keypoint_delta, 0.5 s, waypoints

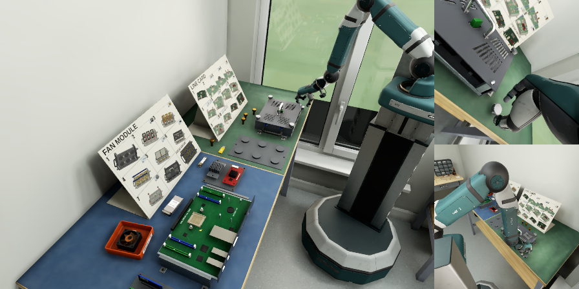R 481 805 1396, 12 97 19, -86 0 51, 21, tips 15 22 124, 15 72 125, 7 44 75. Base. Camera 832, 0 62 79, 100 0 0

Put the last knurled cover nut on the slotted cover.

R499520502497501502505501497t500500500i500500500m500500500 B500500500
